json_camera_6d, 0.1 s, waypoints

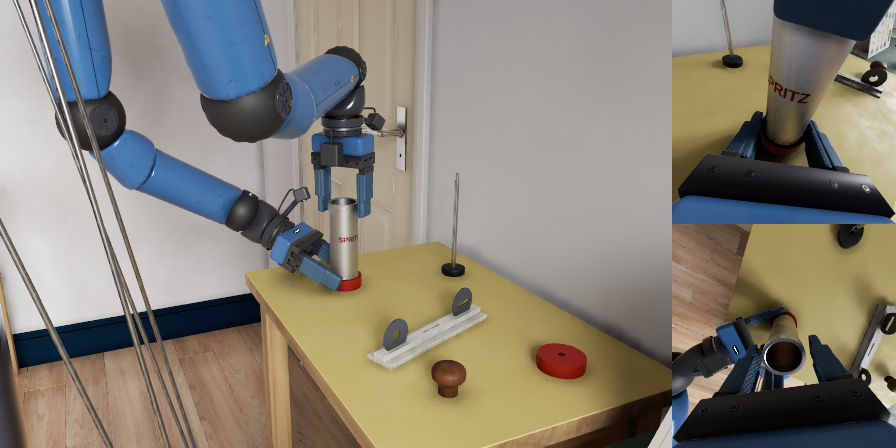R 13 -30 1030, 2 95 31, 86 14 -49, 67. L 10 88 1068, 83 50 -24, -42 28 -86, 59. Camera 421, -2 -95 -30
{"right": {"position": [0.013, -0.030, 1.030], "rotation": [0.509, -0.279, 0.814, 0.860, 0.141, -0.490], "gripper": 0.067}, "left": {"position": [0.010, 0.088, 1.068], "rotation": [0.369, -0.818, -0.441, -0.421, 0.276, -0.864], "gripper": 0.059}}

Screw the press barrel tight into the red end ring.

{"right": {"position": [0.013, -0.031, 1.030], "rotation": [0.569, -0.250, 0.784, 0.822, 0.159, -0.546], "gripper": 0.047}, "left": {"position": [0.010, 0.088, 1.068], "rotation": [0.381, -0.813, -0.441, -0.415, 0.276, -0.867], "gripper": 0.043}}
